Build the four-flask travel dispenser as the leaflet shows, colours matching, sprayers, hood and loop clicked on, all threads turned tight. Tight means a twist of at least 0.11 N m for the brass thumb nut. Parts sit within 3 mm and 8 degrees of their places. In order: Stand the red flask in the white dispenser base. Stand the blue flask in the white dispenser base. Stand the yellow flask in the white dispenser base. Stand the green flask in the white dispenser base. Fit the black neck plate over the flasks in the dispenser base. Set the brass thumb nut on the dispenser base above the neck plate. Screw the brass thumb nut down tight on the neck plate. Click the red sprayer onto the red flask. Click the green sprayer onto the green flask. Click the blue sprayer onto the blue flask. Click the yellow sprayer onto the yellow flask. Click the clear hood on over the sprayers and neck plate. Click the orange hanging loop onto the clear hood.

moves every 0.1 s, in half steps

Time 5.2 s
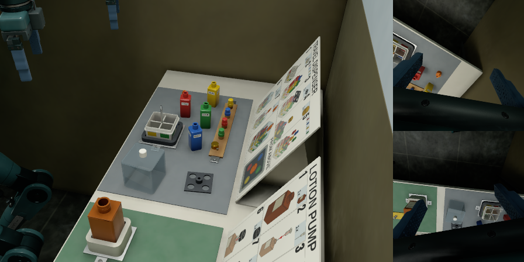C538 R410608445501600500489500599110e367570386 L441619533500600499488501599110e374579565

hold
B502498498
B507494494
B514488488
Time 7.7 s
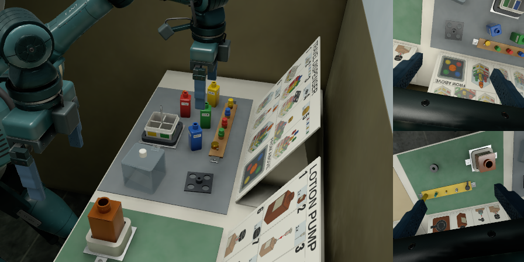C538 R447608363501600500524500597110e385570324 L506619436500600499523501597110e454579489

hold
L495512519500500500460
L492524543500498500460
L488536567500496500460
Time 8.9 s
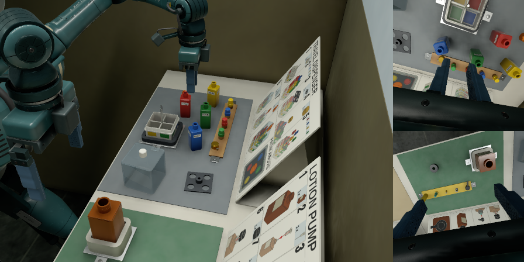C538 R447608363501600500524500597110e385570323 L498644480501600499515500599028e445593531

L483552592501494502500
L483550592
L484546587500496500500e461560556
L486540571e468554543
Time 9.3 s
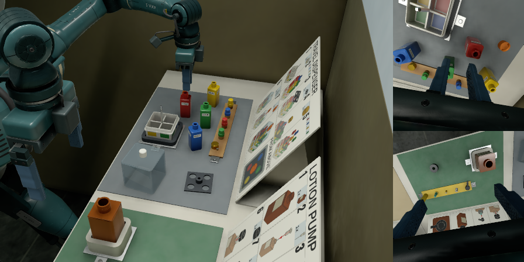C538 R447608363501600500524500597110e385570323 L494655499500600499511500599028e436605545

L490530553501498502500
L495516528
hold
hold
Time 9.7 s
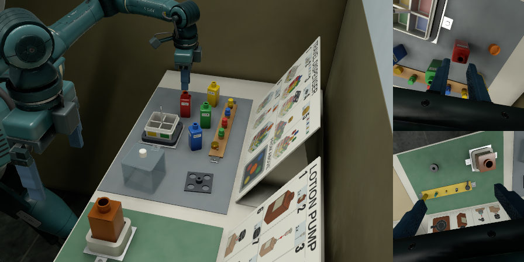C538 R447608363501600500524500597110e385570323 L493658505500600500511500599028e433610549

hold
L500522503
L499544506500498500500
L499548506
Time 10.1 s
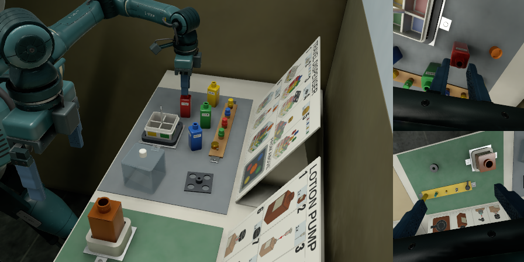C538 R447608363501600500524500597110e385570323 L493664505499600500510500599028e432612549

L500536503
L498520501
hold
hold
L502500499500500500480
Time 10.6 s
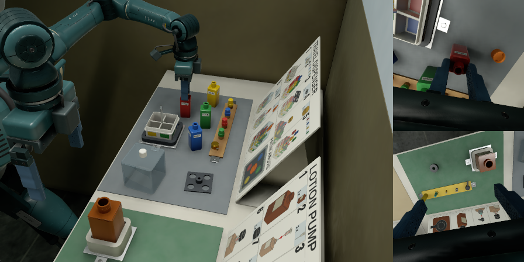C538 R447608363501600500524500597110e385570323 L493667506500600500510500599028e432613550

hold
L500500500
hold
hold
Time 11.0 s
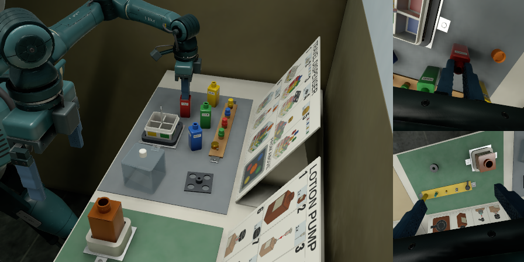C538 R447608363501600500524500597110e385570323 L493667506500600500510500599015e432613550

hold
L500496500
L499476498
L495452494500502500500
L479432478502506499500
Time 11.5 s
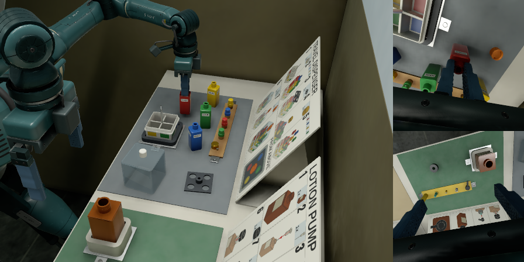C538 R447608363501600500524500597110e385570323 L493662505500600500511500599015e432612549

L464424463502508499500
L455420452500510500500
L448422447500510503500
L447428445501510502500
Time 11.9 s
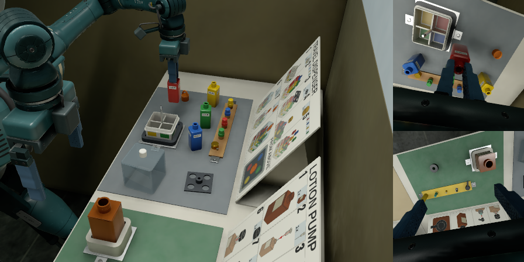C538 R447608363501600500524500597110e385570323 L483646496500600500517500598015e432607548

L447436445500510500500
L456464453498508501500
L469492469
L483506483
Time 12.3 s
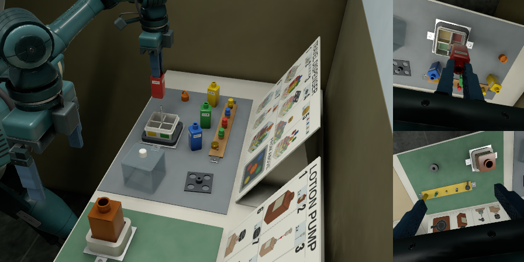C538 R447608363501600500524500597110e385570323 L474637486500600501523499597015e434603546

hold
hold
hold
L500508503
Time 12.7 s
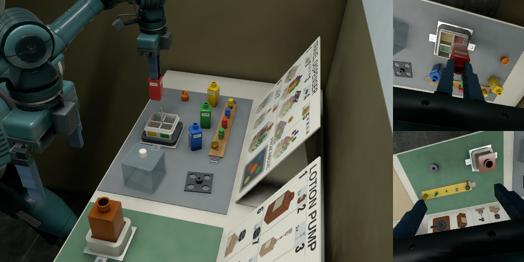C538 R447608363501600500524500597110e385570323 L473638485500600500523500597015e434603546

L498520507
L499534506500498503500
L500544503
L500548500500500500500
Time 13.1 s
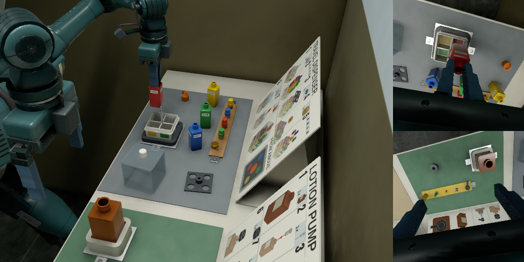C538 R447608363501600500524500597110e385570323 L473646486498600500522500598015e433606547

L500546500
L500538500
L500530500e495504504
L500528500
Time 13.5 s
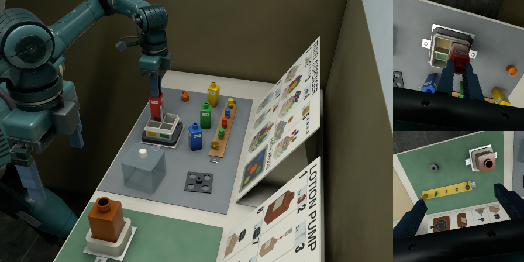C538 R447608363501600500524500597110e385570323 L473654486499600500522500598015e433609548

L500528500
L500532500
L500534500
L500536500
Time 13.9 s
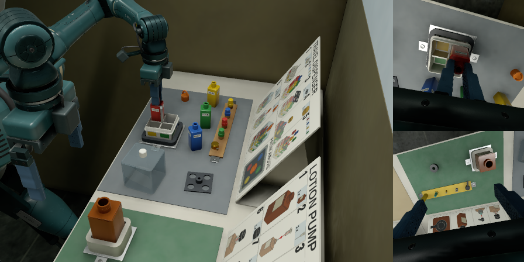C538 R447608363501600500524500597110e385570324 L473661486499600500522500598015e433611549

L500534500
L500522500
hold
hold
hold
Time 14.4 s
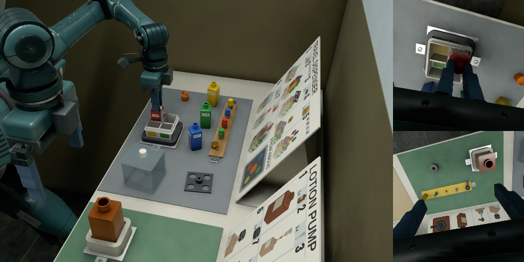C538 R447608363501600500524500597110e385570324 L473664486499600500522500598015e433612549

L500498500500500500510
L500498500500500500508
hold
L500500500
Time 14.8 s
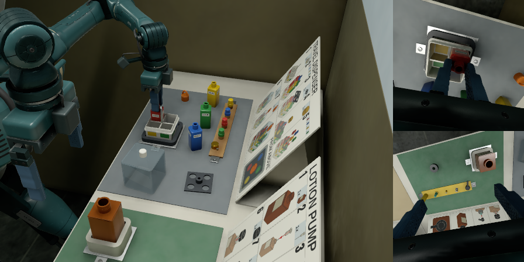C538 R447608363501600500524500597110e385570324 L473664486499600500522500598023e433612549

L500490500500500500505
L500470500
L508448494500494500500
L523436484500482500500
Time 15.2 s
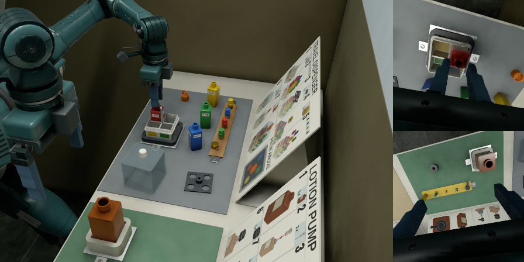C538 R447608363501600500524500597110e385570324 L474658486499600500520500598028e433610548

L539446472500472500500e528456468
L550478463500466500500e538458458
L555506459500464500500e541468455
L556520458499464498500
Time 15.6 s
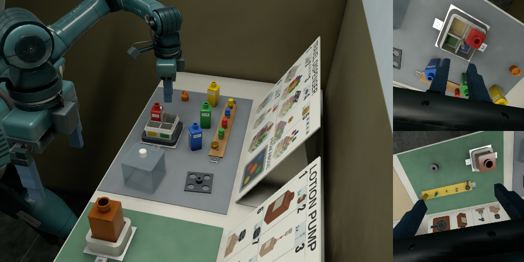C538 R447608363501600500524500597110e385570324 L484652479499600500497500600028e441602540

L558524460500466497500
L559528458500466497500
L558526460499470498500
L549522465499478498500
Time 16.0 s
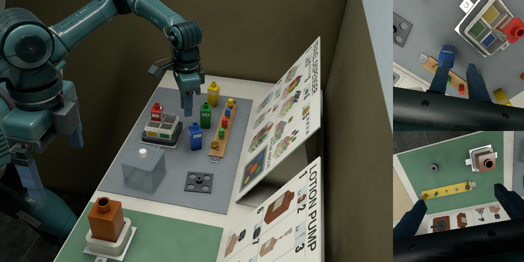C538 R447608363501600500524500597110e385570324 L496657470500600500473500596028e450600530

L532514476499488498500
L515506490
hold
L500500500500500500500
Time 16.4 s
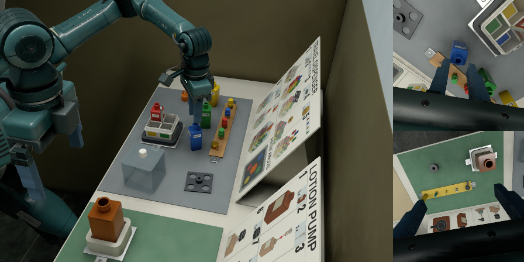C538 R447608363501600500524500597110e385570324 L500659467500600499468501595028e453600526

hold
hold
L500520500
L501538502
L501542502e504508499
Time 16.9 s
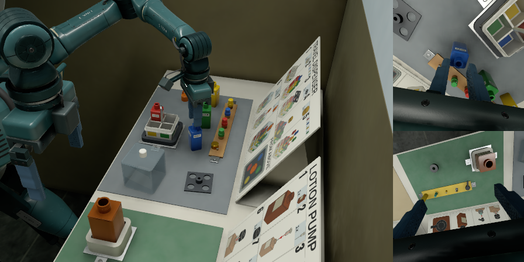C538 R447608363501600500524500597110e385570323 L500663467500600500467500595028e454602526

L500530500
L499514498
L500506500
hold
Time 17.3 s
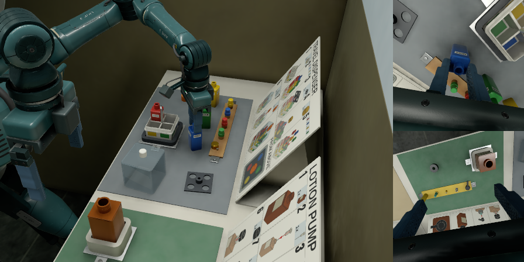C538 R447608363501600500524500597110e385570323 L500667467500600500468500595028e454602525

L500500500500500500480
hold
hold
hold
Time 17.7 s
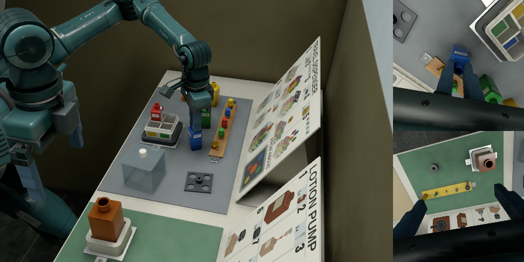C538 R447608363501600500524500597110e385570323 L500667467500600500468500595015e454603525

L498496501500498500500
L494478508500494500500
L486460514500486500500
L480450519500476500500
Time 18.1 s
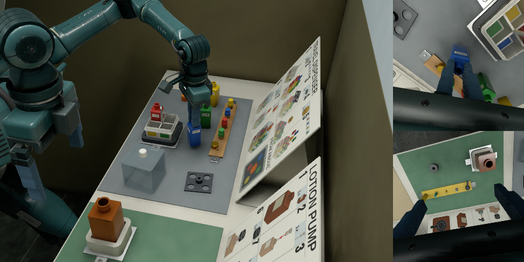C538 R447608363501600500524500597110e385570323 L499663468500600499463501593015e452601527

L477452522500466500500
L477456522500462500500
L478460521500462500500
L480462519501462502500
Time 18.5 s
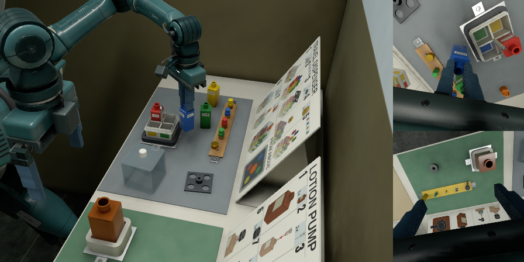C538 R447608363501600500524500597110e385570323 L494653473501600499440501580015e447599532

L481464518501462502500e479484512
L481464518500462500500e477484514
L481464518500462500500
L481464518500462500500
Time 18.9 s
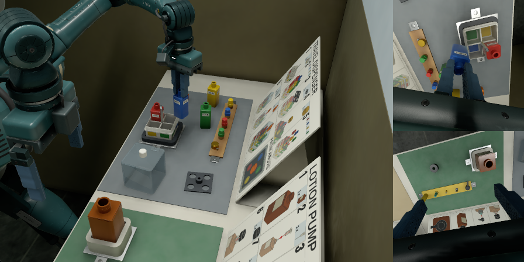C538 R447608363501600500524500597110e385570323 L490646477500600499420501560015e443596535

L480464519500462500500
L477462522500462500500
L474464525500462500500
L475486523501466502500
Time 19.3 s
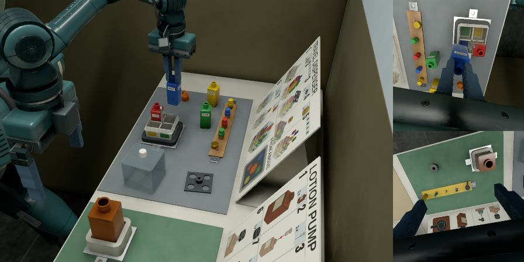C538 R447608363501600500524500597110e385570323 L485638481501600499406501535015e438596539

L480508519501474502500
L489514512500486500500
hold
hold
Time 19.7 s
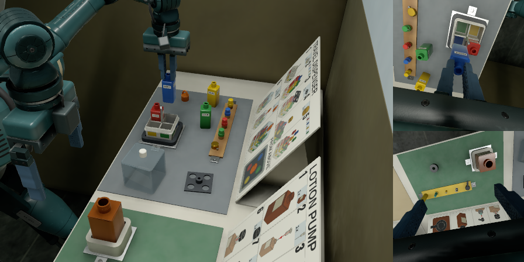C538 R447608363501600500524500597110e385570323 L482639484501600500403501523015e436598542

hold
L500526500e498502501
L499550498
L497554500500498500500
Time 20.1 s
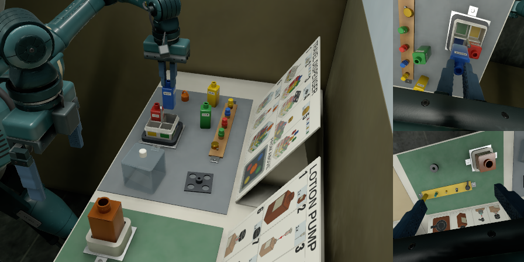C538 R447608363501600500524500597110e385570323 L482646484500600500403500523015e435599543

L500546500
L500538500500500500500
L500532500
L500528500
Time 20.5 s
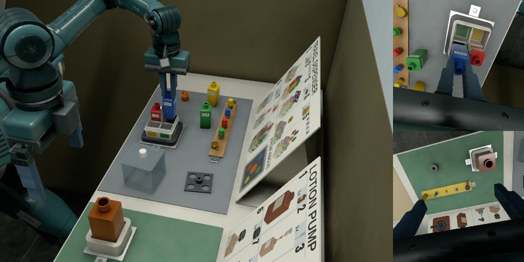C538 R447608363501600500524500597110e385570324 L482654484500600500403500523015e436602544

L500530500
L500532500e504518505
L500534500e505524506
L500534500e504518505
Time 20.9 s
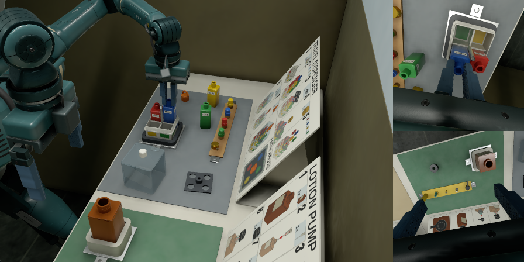C538 R447608363501600500524500597110e385570324 L482661484500600500403500523015e437605544

L500534500e501512504
L500522500e501506502
hold
hold
hold
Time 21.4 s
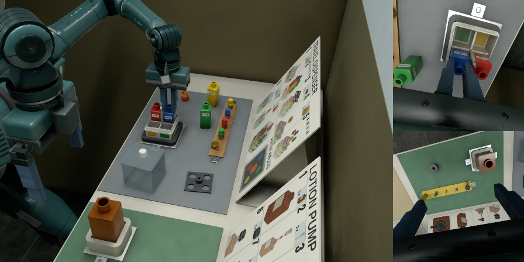C538 R447608363501600500524500597110e385570323 L482665484500600500403500522015e437607545

L500498500500500500510
L500500500500500500508
hold
hold
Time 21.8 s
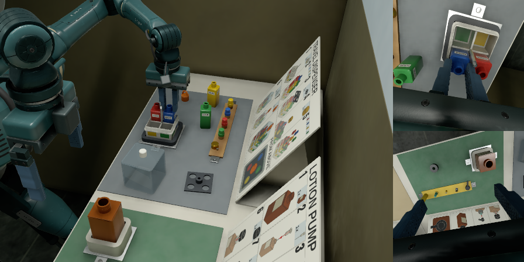C538 R447608363501600500524500597110e385570323 L482664484500600500403500522023e437607545

L500488500500500500505
L500466500
L513452515500502500500
L536456540500508500500
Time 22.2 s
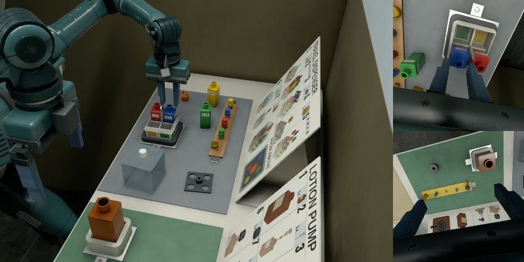C538 R447608363501600500524500597110e385570323 L483659485501600500403501523028e437606545

L556472560500512500500
L566496573500514500500
L570510577501514502500e500502500
L569514580501516502500
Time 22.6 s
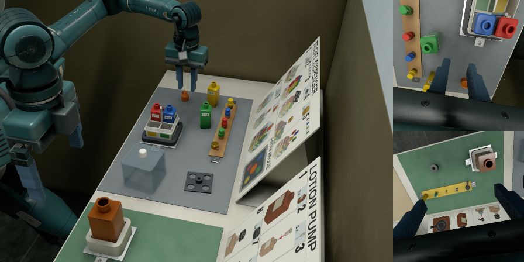C538 R447608363501600500524500597110e385570323 L496656500500600499405500532028e436607545

L571510579502516499500
L570512577502514499500
L562512568502512499500
L552510556500510500500
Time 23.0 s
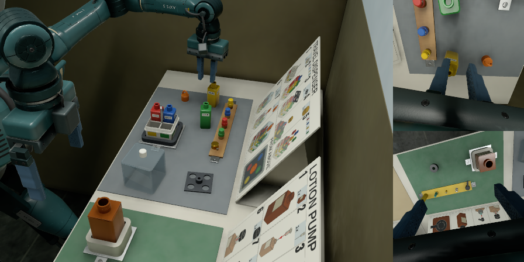C538 R447608363501600500524500597110e385570324 L510658516499600500409500542028e440608543

L534506534
L514502514
hold
L500500500
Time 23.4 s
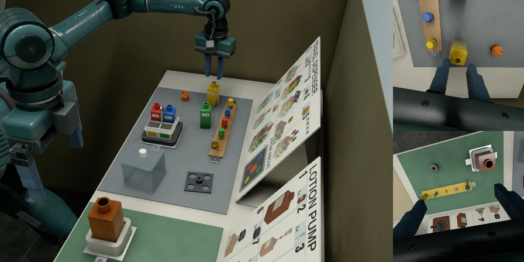C538 R447608363501600500524500597110e385570323 L515659520499600499410500544028e442608541

hold
L500512500
L502530499
L501540502502500499500
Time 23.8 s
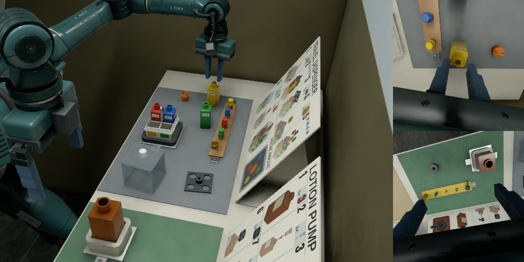C538 R447608363501600500524500597110e385570323 L515662520500600500410500544028e443609541

L501536502
L500524500
hold
hold
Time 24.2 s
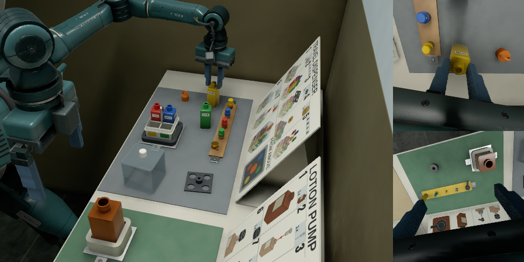C538 R447608363501600500524500597110e385570323 L515667520500600500410500544028e443611542

L500500500500500500480
hold
hold
hold
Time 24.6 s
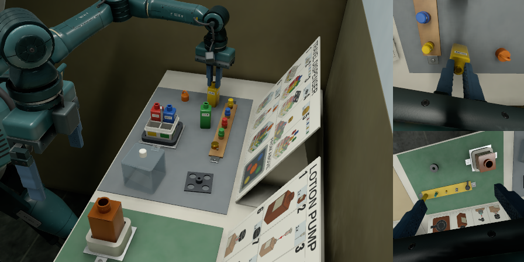C538 R447608363501600500524500597110e385570323 L515667520500600500410500544015e443611542

L500496500
L497474497
L489448491500498500500e494480499
L470434470500494500500e484474506
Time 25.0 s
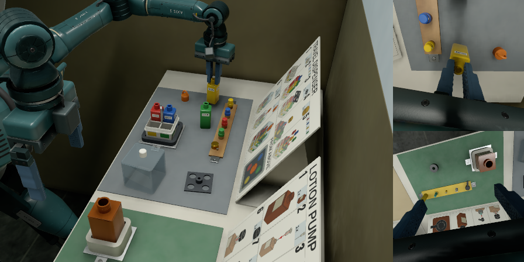C538 R447608363501600500524500597110e385570324 L514662520500600500410500544015e442609542

L448434450500492500500e475478513
L432442434500490500500
L426452427498488501500
L423456423498488501500
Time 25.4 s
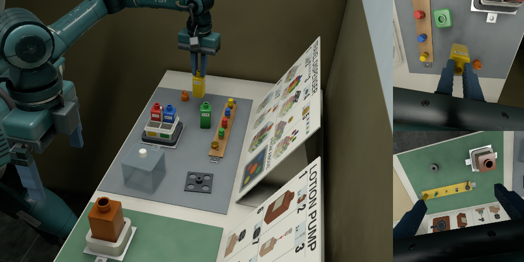C538 R447608363501600500524500597110e385570323 L501650507501600500407501537015e437605545

L422458425498488501500
L422458425498486501500
L423460423498486501500e495470491
L422462422500490503500
